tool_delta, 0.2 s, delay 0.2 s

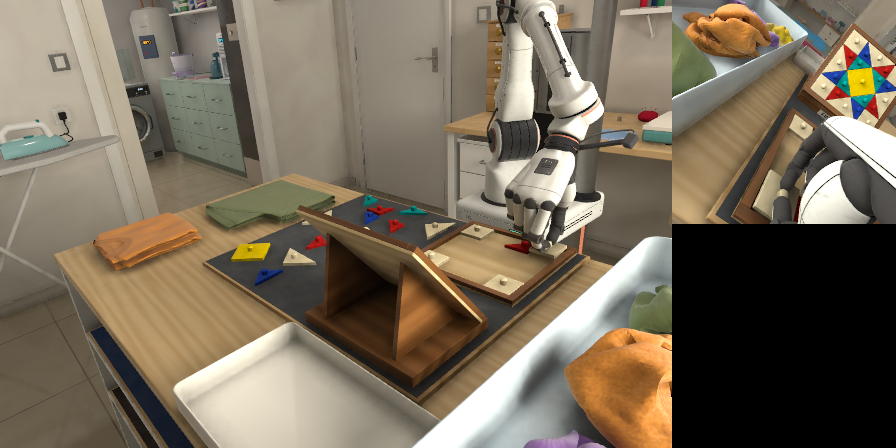R 382 476 875, 1 100 0, -74 1 -68, 1, tips 24 50 154, 26 81 157, 9 62 94, -15 59 84, -31 57 76. Base. Camera 510, -4 40 92, 99 10 0

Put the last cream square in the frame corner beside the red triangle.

R500499511500500500499t500502499i501497498m500500500r500500500l501500500 B500500500
